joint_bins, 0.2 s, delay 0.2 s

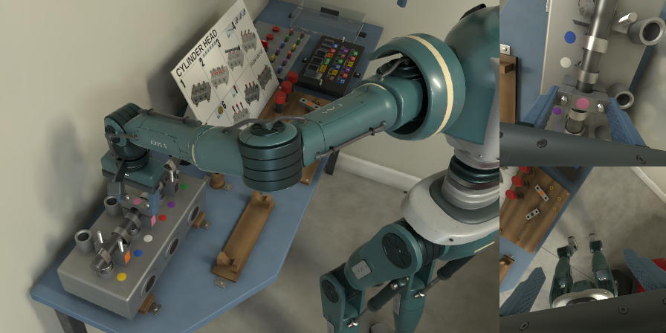R joints 120 32 -87 112 -59 97 -97, 342 -85 416, 0 0 -100, 0 -100 0, 110. L joints 71 106 -92 84 98 -70 -74, 236 666 155, 0 0 -100, 77 64 0, 65. Torso joints 477. Base. Camera -415 815 942, 59 -37 -72, -47 -88 7

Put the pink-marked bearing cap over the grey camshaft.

128 128 128 128 128 128 128 255 128 128 128 128 128 128 128 128 128 128 128 128
